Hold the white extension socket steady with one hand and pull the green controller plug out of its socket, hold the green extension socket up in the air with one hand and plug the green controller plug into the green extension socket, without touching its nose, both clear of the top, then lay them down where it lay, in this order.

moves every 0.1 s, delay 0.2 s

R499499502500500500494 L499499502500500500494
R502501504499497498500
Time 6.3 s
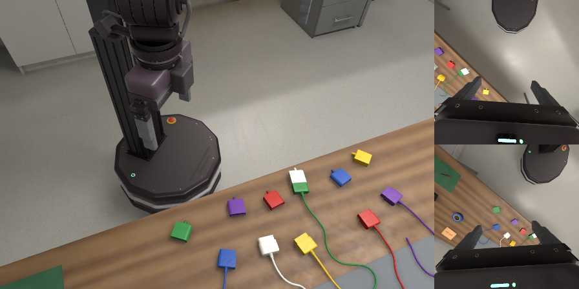C551 R481602346500600500540500592110e415516381 L555600434500600500540500592110e537526506

R505505507499493496488 L500499501499499500488
R510510511497487493500 L500498499498499501500e498498499
R518515516495481489487 L500497498497499502485e497496500
R524521521493475486500 L501496496495498502500
R529525525490470484494 L502496495494498503494e502500503
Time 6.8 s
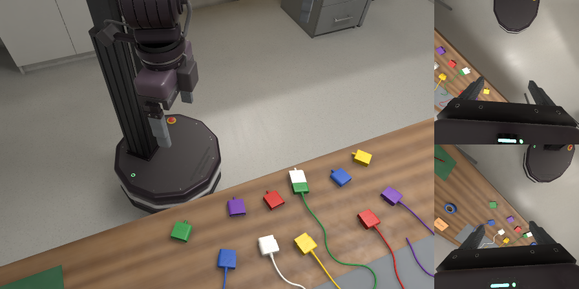C551 R485605349508600497525500597093e412518380 L555599433499600498539502592093e537525507

R532528527488468483500 L503496495494498503500e502500502
R534530527486468483494 L504496494494497503494
R534529525484470484500 L503496493494498503500
R533528522483473486494 L504496493494498504495
R531527520482476489500 L504497494493498504500
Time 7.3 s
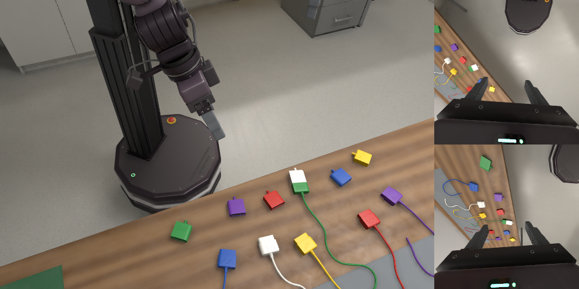C551 R504622363544589490467526591081e404532375 L557597429493599487534515593081e539525510

R529525517482480491494 L504497494493498504494
R526522514482483493500 L504497494493498504500
R523521511483485495495 L504497494493499504494
R522519509483487497500 L504497494494499504500
R520518508483490499494 L504497494494499504494
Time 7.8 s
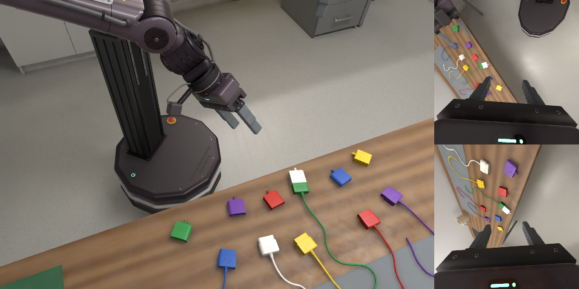C551 R520636371562577483444558559064e409552366 L560596424486596474529529591064e543529514

R519517505483491500500 L505498494493499504500
R519516505483492502494 L506498495493499504494
R519516504483493504500 L506499496494499504500
R520516503482494506500 L506499495494499504500
R521517501481495509500 L506499494494499504500
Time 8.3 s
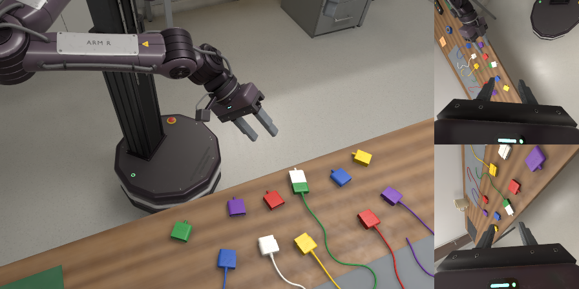C551 R532646374564571470435570528052e414585367 L563595420479591463524541588052e546533516

R522518500479496513500 L506499495494500505500
R523518496477497518500 L507499495494500505500e504514496
R524518493476498523500 L507500496494500504500
R522516491478499527500 L506500496494500504500
R519514490481500529500 L505500497494500504500
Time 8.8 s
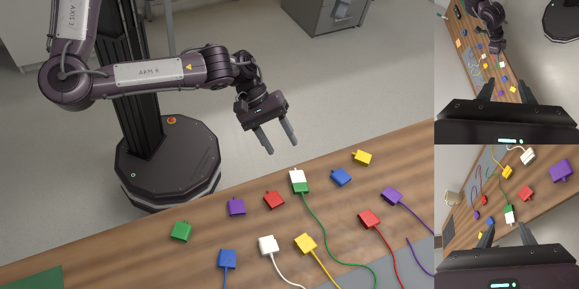C551 R543655372549571449417556499052e430603372 L567595416472584454520552583052e547538516

R514510491485501527500 L504500498496500504500
R510507492489502523500 L504499498497500503500e499509490
R505504493493502517500 L501499498497500502500e499509491
R503502495496502511500 L500500499
R501500498497501506500 L499499501499500501500
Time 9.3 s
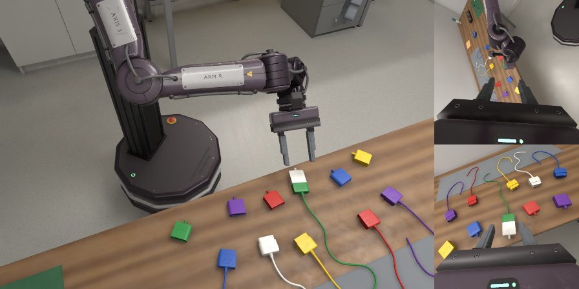C551 R553662366511568428401505490052e463614387 L571595414466578447516560578052e549544515

hold
hold
R499499500
hold
hold
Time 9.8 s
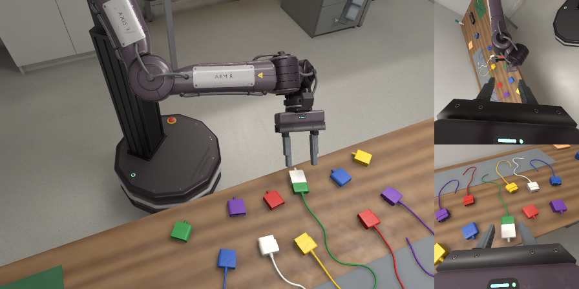C551 R553663365507567426400500491052e466613389 L571595414466577446516561578052e549544514

R499499502 L498500502
R498498502 L497500503
L497499504
L498499503
hold
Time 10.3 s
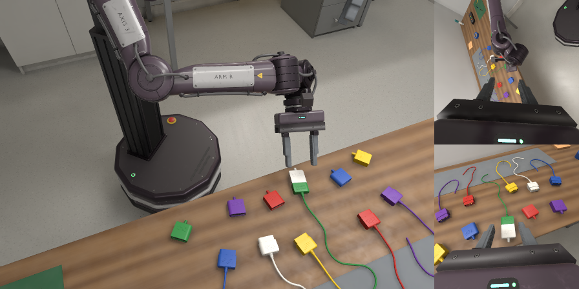C551 R553662365507567426400500491052e465614388 L570595414466577446516561578052e549544515

hold
R499502501
R499506500
R499510499
R499514499
R500516499
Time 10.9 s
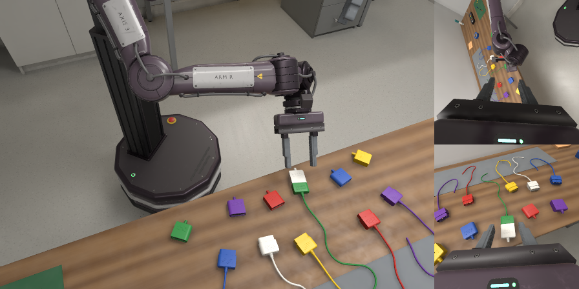C551 R553664365507567426400500491052e466613388 L570595414466577446516561578052e549544515

R500516498500501500500
R499512499
R499507501
R499502501
R499500501
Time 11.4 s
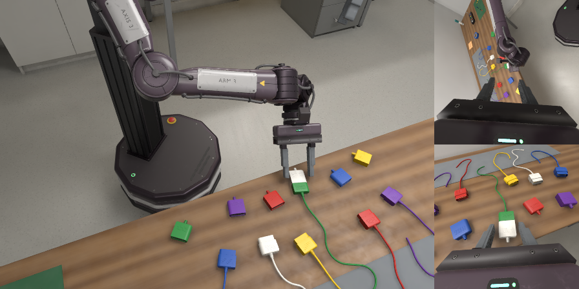C551 R553673364506567426400500492052e468611388 L571595414466577446516561578052e549544515

hold
R499499501500500500460
R499499501500500500460
R499499501500500500460
R499499501500500500460
R499498501500500500462
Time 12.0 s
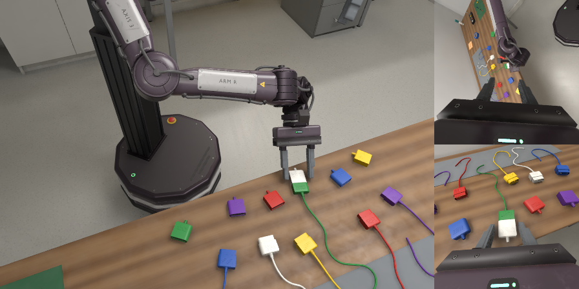C551 R553674364506567426400500492049e468611388 L570595414466577446516561578052e549544515

hold
hold
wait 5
R499488504500497501500
R498475507500493501500
R497459513498487503500
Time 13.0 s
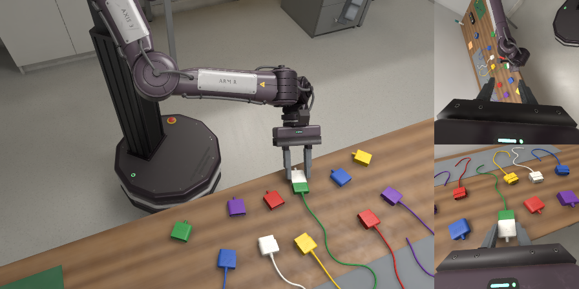C551 R553673364506567426400500492038e468611388 L570595414466577446516561578052e549544515

R496448520496479505500
R496447526494472507500
R494452531490466508500
R495454536486462508500
R495456537483462508500e489472473 L498501501
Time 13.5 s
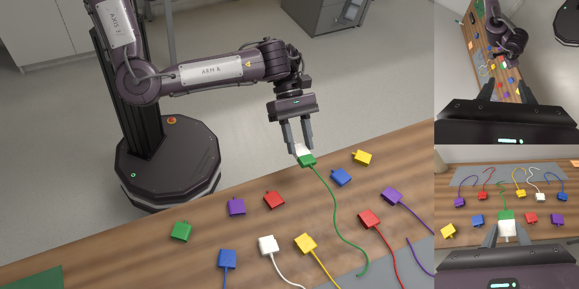C551 R552649374529564429412489454038e456613383 L570595414466577446516561578052e549544515

R495461534482466507500e495460469 L495504499
R495466531483470505500e501449469 L493507497
R496471527485475504500e503443472 L492509496
R496477522487480503500e504445479 L490511495
R496481519488484502500e506446484 L488512494
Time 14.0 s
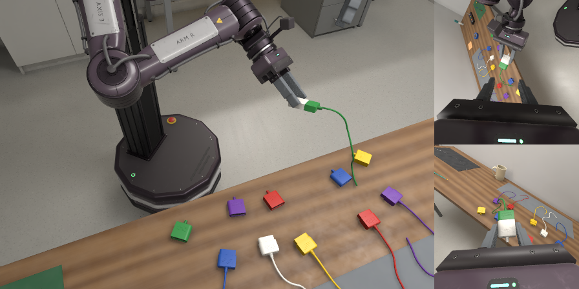C551 R549628391565548442458460419038e453592368 L569598413466577446515561578052e549546515

R497482517488486501500e507447490 L487514493
R497483515490488501500e509451495 L486515491
R497486512492490501500e510458499 L485518490e499518490
R499492507495495500500 L488514492e499516490
L492509496
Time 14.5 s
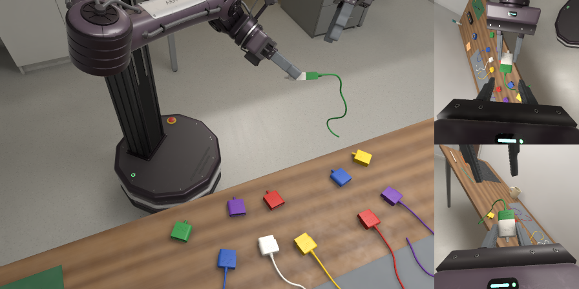C551 R548618400579539453482441421038e456565363 L562605407465577446516561578052e550553513

R500498501500500500500 L495503499
R499498502
hold
hold
hold
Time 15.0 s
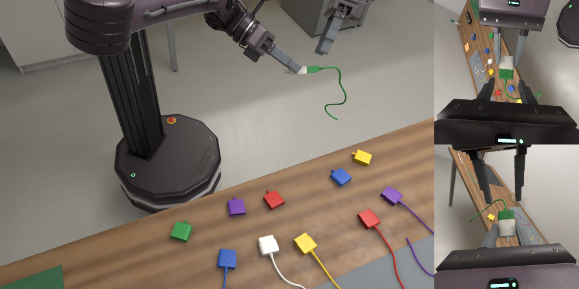C551 R548617401580538454484439422038e457562364 L559609405466577446516561578052e550555512

hold
R500498503 L500499502
hold
hold
R499498503
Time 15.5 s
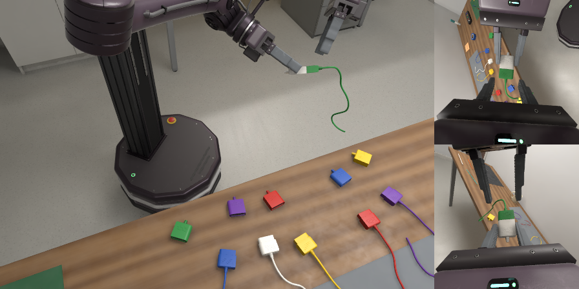C551 R548617401580538454484439422038e457563364 L559609405466577446515561578052e550555512

hold
hold
hold
hold
hold
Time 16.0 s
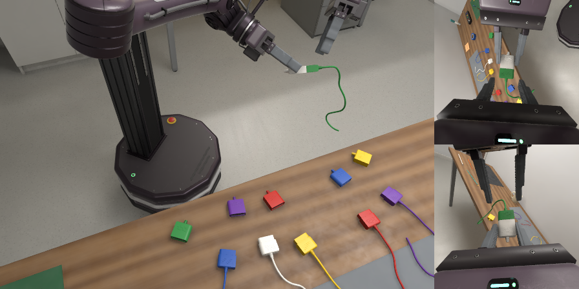C551 R548617401580538454484439422038e457564364 L560609405466577446516561578052e550555512

hold
hold
hold
hold
hold
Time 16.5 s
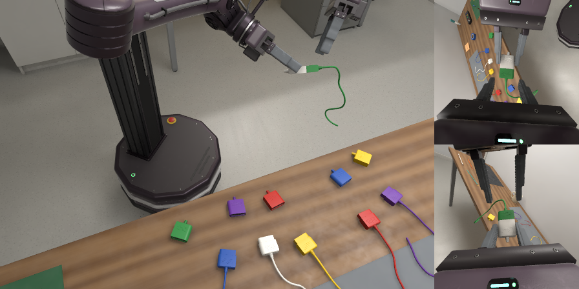C551 R548617401580538454484439422038e457564364 L559609405466577446516561578052e550555512

hold
hold
hold
hold
hold
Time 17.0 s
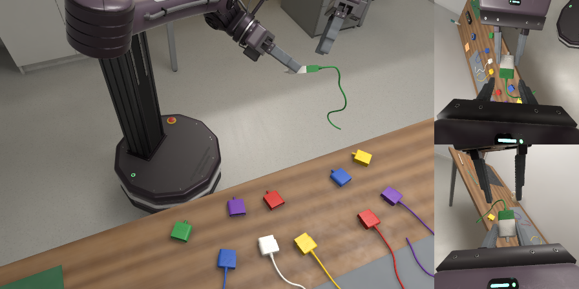C551 R548617401580538454484439422038e457564364 L559609405466577446516561578052e550555512

hold
hold
hold
hold
hold
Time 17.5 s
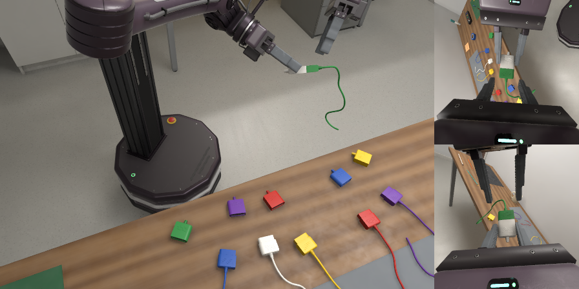C551 R548617401580538454484439422038e457564364 L560609405466577446516561578052e550555512

hold
hold
L498502501
L496505499
L494508496
L493510493
